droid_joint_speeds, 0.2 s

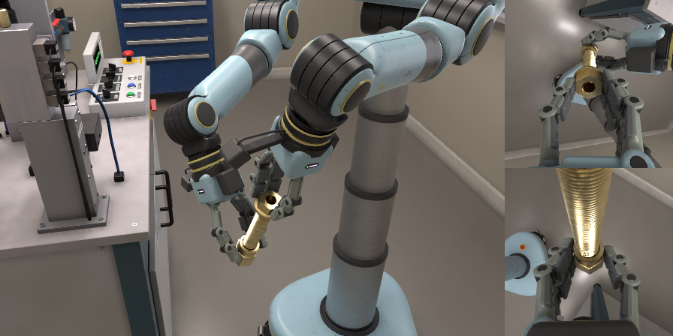R joints 36 -10 45 23 -73 -79, 570 -20 965, 10 52 -85, 98 -19 -1, 36. L joints 49 -12 48 14 -100 163, 582 35 1093, -11 -37 -92, -46 -80 37, 32. Torso joints 692. Camera 1023 301 1471, -70 -48 -53, -56 83 0

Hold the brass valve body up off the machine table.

[0.00, 0.00, 0.01, 0.00, 0.00, 0.00, 1.00, 0.00, 0.00, -0.03, 0.00, 0.03, -0.01, 1.00, 0.000]
